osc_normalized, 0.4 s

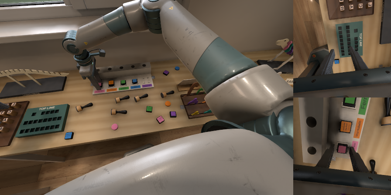R 604 94 30, 0 0 -100, -98 21 0, 50. L 442 400 190, 0 -1 -100, 98 -17 0, 50. Base. Camera 119 -22 548, 49 -19 -85, -35 -94 0

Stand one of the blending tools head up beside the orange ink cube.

[-0.040, -0.133, 0.266, -0.004, 0.003, -0.057, 0.22, 0.101, -0.442, 0.107, -0.299, 0.039, 0.127, 0.22, 0.000, 0.000, 0.000]
